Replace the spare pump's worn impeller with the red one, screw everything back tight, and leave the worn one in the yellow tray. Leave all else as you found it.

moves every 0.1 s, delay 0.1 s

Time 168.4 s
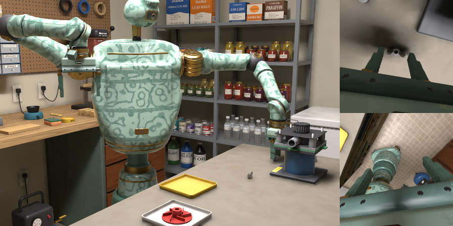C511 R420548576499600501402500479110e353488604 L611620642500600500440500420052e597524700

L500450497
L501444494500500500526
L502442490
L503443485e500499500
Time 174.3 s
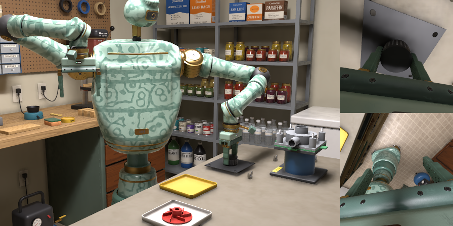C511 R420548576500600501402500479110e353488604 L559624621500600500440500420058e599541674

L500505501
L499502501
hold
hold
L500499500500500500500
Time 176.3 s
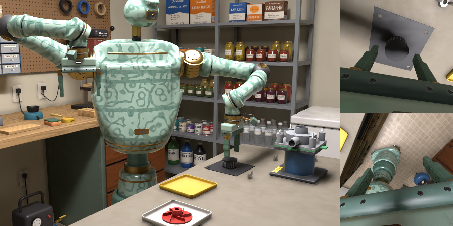C511 R420548576500600501402500479110e353488604 L563608619500600500440500420076e600533679

L538458488
L542461486
L544463485
L544465485500500501500
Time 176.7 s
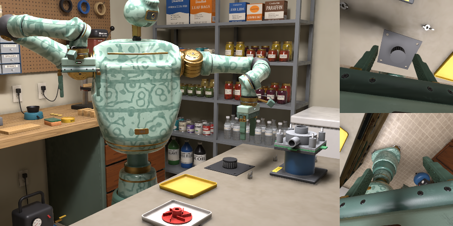C511 R420548576500600501402500479110e353488604 L580591614500600500440500420071e600527683

L545467485
L547470485
L547473484
L549476483
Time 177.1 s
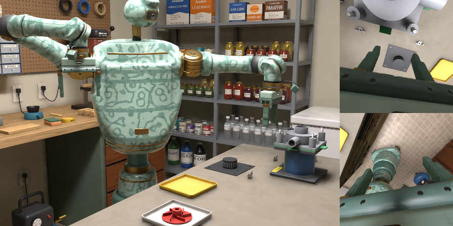C511 R420548576500600501402500479110e353488604 L600577607499600500440499420068e600527679

L549481483
L543494486
L533509489
L519517494
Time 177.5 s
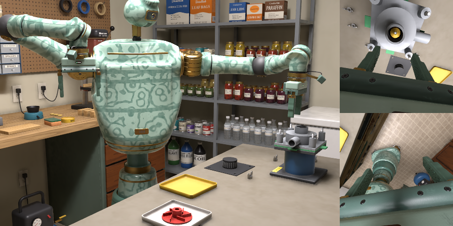C511 R420548576500600501402500479110e353488604 L619571601499600500440499420068e600529669

L508519498
L501514500
L500506500
hold
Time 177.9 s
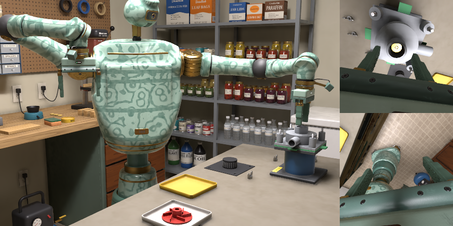C511 R420548576500600501402500479110e353488604 L622578600500600500440500420068e600530668

hold
L500506500
L500512501
L500516501
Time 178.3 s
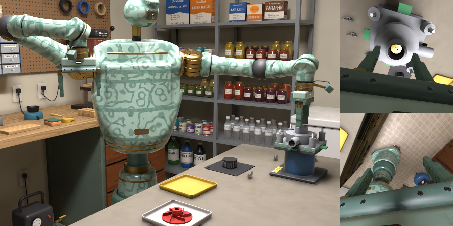C511 R420548576500600501402500479110e353488604 L622581600500600500440500420068e600531668

L500515500
L500510500
L500504500
hold
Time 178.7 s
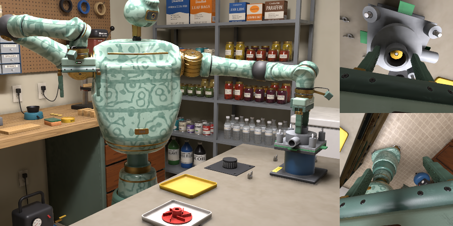C511 R420548576500600501402500479110e353488604 L622585600500600500440500420068e600532668

hold
L500500501500500500467
hold
hold
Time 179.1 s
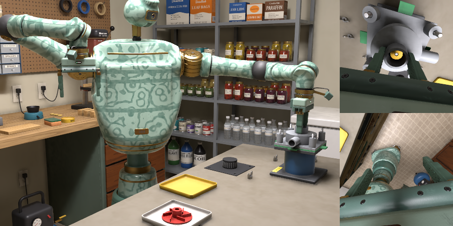C511 R420548576500600501402500479110e353488604 L622585600500600500440500420047e600532668

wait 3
L499493500
L499487500
L500481500
L500478500
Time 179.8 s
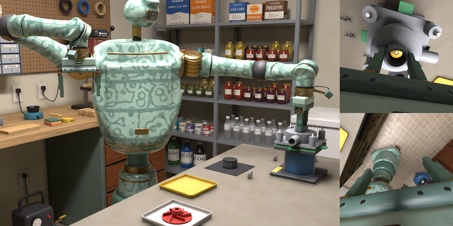C511 R420548576499600501402500479110e353488604 L622582600500600500440500420048e600531668

L500477500
L499479500
L499480501
L498478499
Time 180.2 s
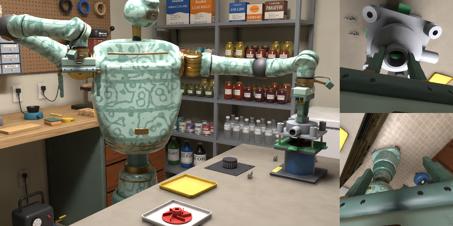C511 R420548576499600501402500479110e353488604 L622573600500600500440500420048e600529667

L493475493
L486474484
L476478471
L466484460e492491466
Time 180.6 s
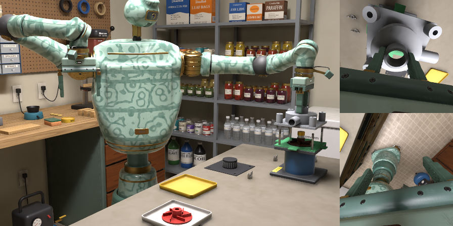C511 R420548576499600501402500479110e353488604 L618564595500600500441500420048e599526660

L462493455e489493463
L462502456e487496463
L463513457e485502463
L466521459
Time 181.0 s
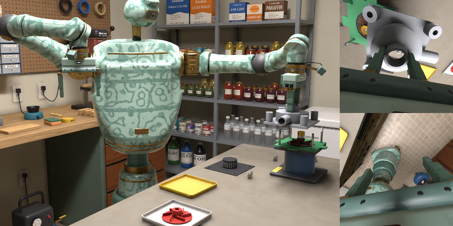C511 R420548576499600501402500479110e353488604 L602562576500600500441500420048e593524643

L469531464
L472539469
L477547475
L483552480
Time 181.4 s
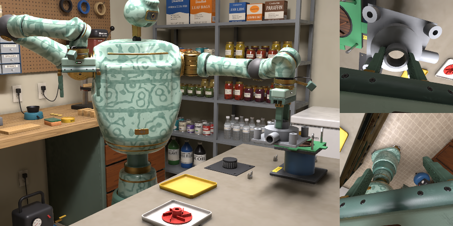C511 R420548576499600501402500479110e353488604 L589577560500600500440500420048e585533631

L488556486
L491557491
L495552496
L498546499
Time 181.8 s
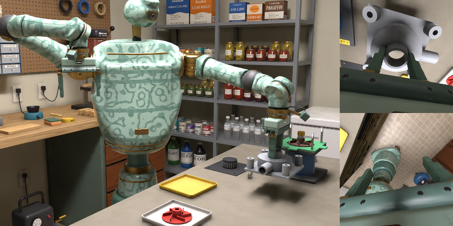C511 R420548576499600501402500479110e353488604 L584601554500600500440500420048e578544626

L500534501
L500523502
L500513502
L501505501
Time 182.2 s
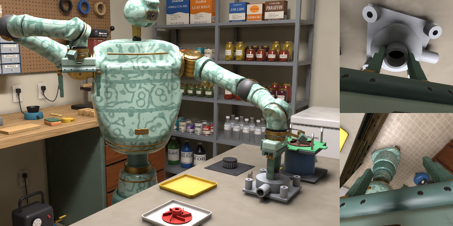C511 R420548576500600501402500479110e353488604 L584615554500600500440500420048e575550625

L500502501
L500500501
hold
hold
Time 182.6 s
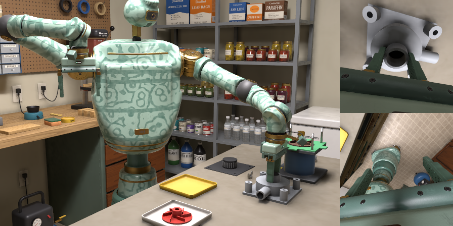C511 R420548576500600501402500479110e353488604 L584616554500600500440500420048e575550625

L500498500
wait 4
L499500501500500500519
hold
L500499501
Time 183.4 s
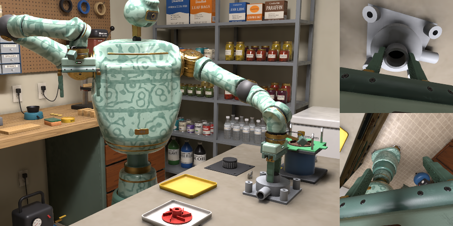C511 R420548576500600501402500479110e353488604 L584616554500600500440500420067e575550625

hold
L500498500
L500492501
L501482502500501500500
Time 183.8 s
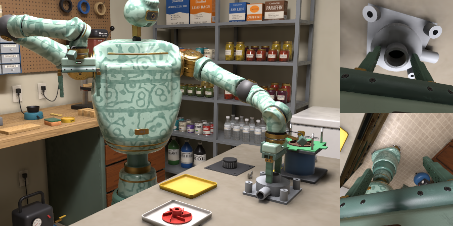C511 R420548576500600501402500479110e353488604 L584615554500600500440500420067e576549625

L504468504500505500500
L507457508500513500500
L514453517500528500500
L521455525500541500474
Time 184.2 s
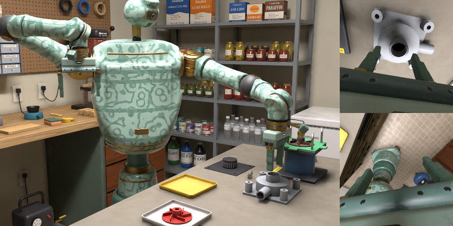C511 R420548576500600501402500479110e353488604 L586600557500600500429500429067e583541630

L525461531500548501500
L526467532500551501500
L526473532500551501500
L526477532500551501500
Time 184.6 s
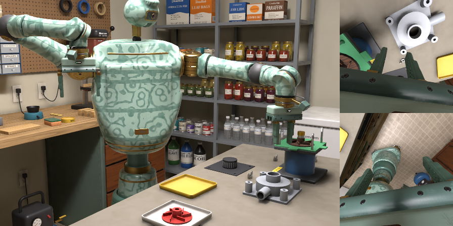C511 R420548576500600501402500479110e353488604 L597585569500600499400500493041e593530644

L526480532500551500500
L526482532500551500500
L526485531500551500500
L526488532500551501500
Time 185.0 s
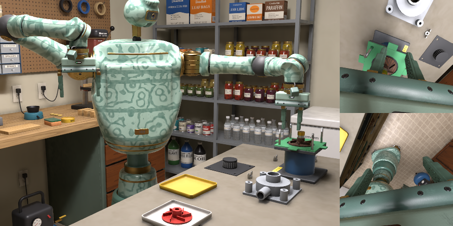C511 R420548576500600501402500479110e353488604 L608577583500600499423501564041e598525656

L526491532500551500500
L525496530500549500500
L521503525500541500500
L515511518500530500500
